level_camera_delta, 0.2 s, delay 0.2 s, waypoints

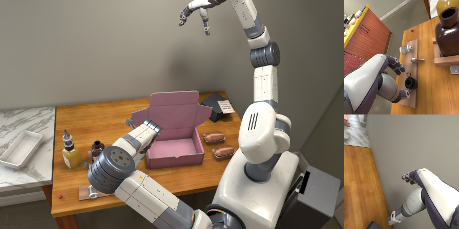R 136 546 1051, 0 100 0, -85 0 52, 96, tips 15 -12 123, 21 106 124, 4 106 125, -13 107 122, -28 104 102. L -96 982 650, 0 100 0, 72 0 69, 45, tips 15 -17 124, 24 -77 125, 6 -77 125, -9 -40 66, -22 -39 60. Base. Camera 1900, 6 70 71, 100 -9 0

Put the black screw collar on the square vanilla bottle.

L500518501500500500501t500500500i500502500m500501500r500500500l500500499 B500500500
